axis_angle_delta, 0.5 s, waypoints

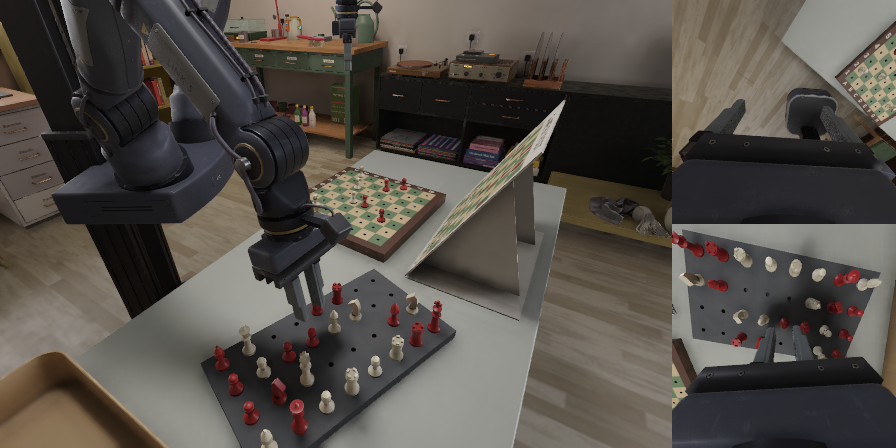R 439 -519 100, 14 -10 -98, -60 -80 0, 24. L 504 308 289, 0 0 -100, 0 -100 0, 110. Base. Camera 492 -877 468, -3 84 -55, 100 2 -2

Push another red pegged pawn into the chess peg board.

right position: 0.0 0.1 -5.7
left position: 0.0 0.0 0.0; rotation: -0.40 -0.91 -0.04 0.1
base: 0.0 0.0 0.0
